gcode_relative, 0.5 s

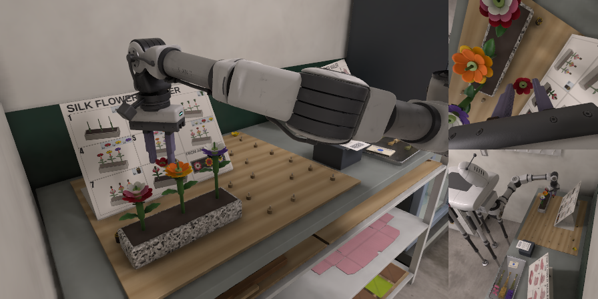R 652 444 165, 0 0 -100, 75 66 0, 34. Base. Camera 73 671 443, 75 -52 -40, -58 -81 -4

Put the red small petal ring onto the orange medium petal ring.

G91 G1 X-62.3 Y-2.2 Z49.1 A-0.2 B-0.3 C0.5 S32.2
